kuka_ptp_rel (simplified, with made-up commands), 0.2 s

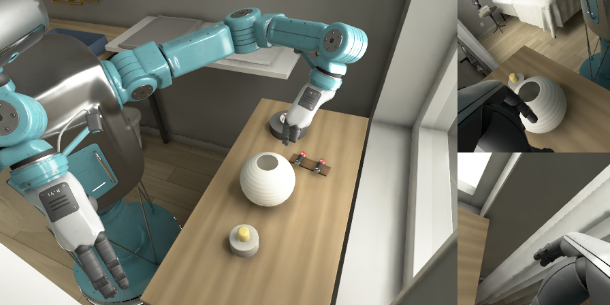R joints 112 1 -66 100 59 -115 84, 506 49 235, 0 0 -100, 100 0 0, 96, tips 15 -12 123, 21 106 124, 4 106 125. L joints -10 96 37 84 122 -101 -61, 409 502 153, -27 12 -95, -35 91 21, 27, tips 15 -18 124, 15 -76 125, 6 -43 74. Torso joints 141. Base. Camera 798 122 640, -62 32 -71, 53 84 -9

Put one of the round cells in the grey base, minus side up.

L: PTP_REL {A1 -6.42, A2 6.75, A3 -1.94, A4 -6.19, A5 5.04, A6 -0.50, A7 -11.67}
L: GRIP(27.2)
